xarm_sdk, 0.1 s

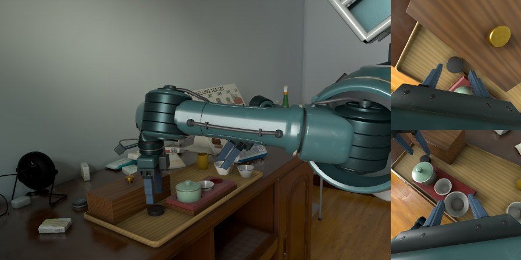R 494 -83 98, 42 44 -79, 72 -69 0, 57. L 571 151 60, 1 0 -100, 43 -90 0, 62. Base. Camera -59 784 438, 59 -78 -22, -80 -59 -4
right.set_servo_cartesian([493.7, -83.4, 97.7, -180.0, -37.4, 46.1])
right.set_gripper_position(439)
left.set_servo_cartesian([570.7, 150.7, 60.1, -179.9, -0.5, 25.4])
left.set_gripper_position(481)
base.move(0.0, 0.0, 0.0)

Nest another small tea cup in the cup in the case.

right.set_servo_cartesian([495.1, -48.8, 102.7, -179.9, -37.4, 49.5])
right.set_gripper_position(396)
left.set_servo_cartesian([570.7, 150.6, 60.2, -179.9, -0.5, 25.4])
